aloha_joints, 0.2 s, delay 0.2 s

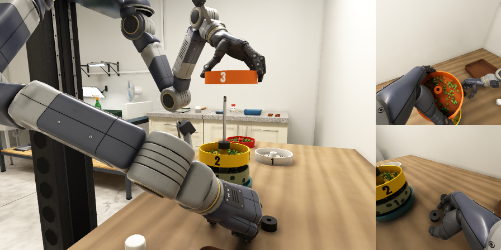R joints 52 42 -84 55 100 -47 -32, 525 -157 14, -22 55 -81, 93 37 0, 34, tips 15 13 124, 15 80 125, 7 43 74, -10 40 66, -21 40 60. L joints 4 32 -24 112 22 -95 39, 481 11 298, -2 -47 -88, -100 6 -1, 96, tips 15 24 116, 21 -117 117, 4 -117 120, -12 -113 118, -28 -107 101. Torso joints 723. Base. Camera 605 -563 268, -38 91 -16, 92 38 -1
[0.074, 0.564, -0.420, 1.956, 0.384, -1.654, 0.687, 1.00, 0.015, 0.024, 0.116, 0.021, -0.117, 0.117, 0.004, -0.117, 0.120, -0.012, -0.113, 0.118, -0.028, -0.107, 0.101, 0.904, 0.740, -1.458, 0.954, 1.752, -0.819, -0.556, 0.35, 0.015, 0.013, 0.124, 0.015, 0.080, 0.125, 0.007, 0.043, 0.074, -0.010, 0.040, 0.066, -0.021, 0.040, 0.060, 0.723, 0.000, 0.000, 0.000]

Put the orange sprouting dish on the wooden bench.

[0.230, 0.744, -0.301, 1.630, 0.751, -1.659, 0.236, 1.00, 0.011, 0.023, 0.116, 0.020, -0.108, 0.121, 0.004, -0.111, 0.121, -0.011, -0.106, 0.120, -0.028, -0.107, 0.101, 0.931, 0.753, -1.472, 1.004, 1.728, -0.825, -0.510, 0.31, 0.013, 0.016, 0.124, 0.015, 0.077, 0.125, 0.007, 0.043, 0.073, -0.010, 0.040, 0.066, -0.021, 0.039, 0.060, 0.723, 0.000, 0.000, 0.000]
